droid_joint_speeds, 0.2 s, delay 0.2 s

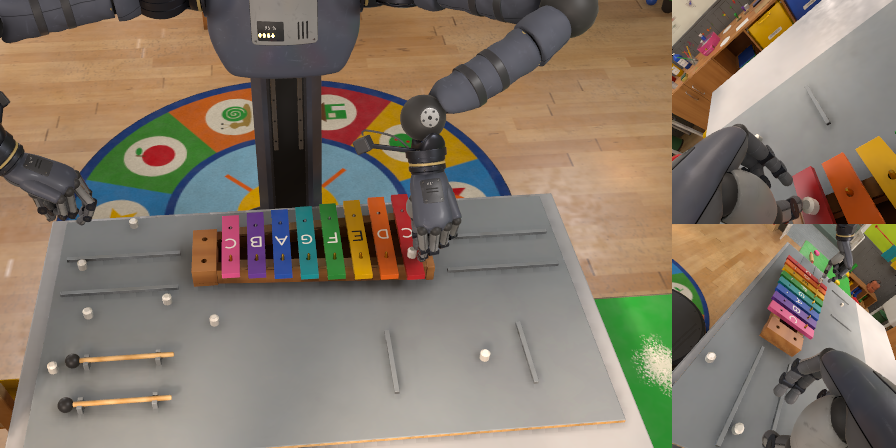R joints 76 76 -74 91 122 -81 -73, 465 -376 140, 0 0 -100, 6 100 0, 35, tips 15 22 124, 24 72 125, 6 72 125, -10 41 66, -22 39 60. L joints 106 50 -119 117 52 -63 86, 539 208 94, 0 0 -100, -99 -10 0, 5, tips 16 -32 125, 16 -59 125, 6 -44 71, -10 -40 63, -21 -40 57. Torso joints 634. Camera 1476 -10 1104, -70 6 -71, 7 100 1

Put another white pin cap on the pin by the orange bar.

[0.00, 0.01, 0.00, 0.01, 0.00, 0.00, 0.00, 0.63, 0.000, 0.000, 0.000, 0.000, 0.000, 0.000, 0.000, 0.000, 0.000, 0.000, 0.000, 0.000, 0.000, 0.000, 0.000, -0.19, -0.11, -0.02, -1.08, 1.25, 0.93, -2.14, 0.85, 0.000, 0.000, 0.000, 0.000, 0.000, 0.000, 0.000, 0.000, 0.000, 0.000, 0.000, 0.000, -0.003, -0.001, 0.006, 0.000]
